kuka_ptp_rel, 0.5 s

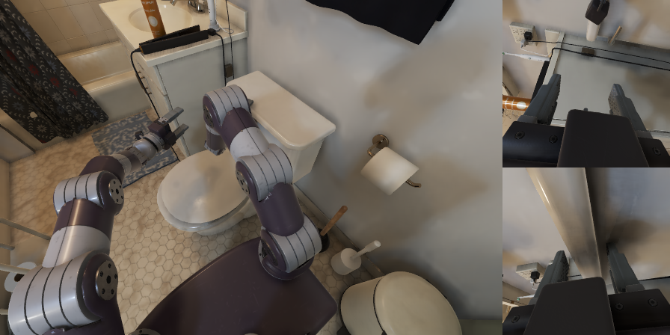R joints 5 46 14 97 63 -80 71, 553 -431 279, 40 -92 0, 1 0 -100, 55. L joints -19 49 31 51 -59 -58 -51, 635 -179 295, 42 -91 -2, 0 2 -100, 69. Torso joints 292. Camera 1 -43 804, 48 -34 -81, -58 -81 0

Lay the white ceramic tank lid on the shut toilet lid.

R: PTP_REL {A1 0.07, A2 -0.08, A3 -0.02, A4 0.00, A5 0.11, A6 0.10, A7 -0.22}
R: GRIP(26.3)
